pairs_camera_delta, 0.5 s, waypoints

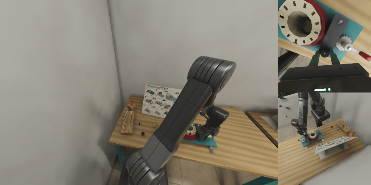R 453 310 666, 1 82 57, 95 -19 26, 35. Base. Camera 1562, 0 -82 -57

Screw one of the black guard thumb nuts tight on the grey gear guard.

position x=-1 y=+0 z=+1 rotation rx=+0.0 ry=+14.7 rz=+10.2 grip=-35 | base forward=+0 left=+0 turn_left=+0.0
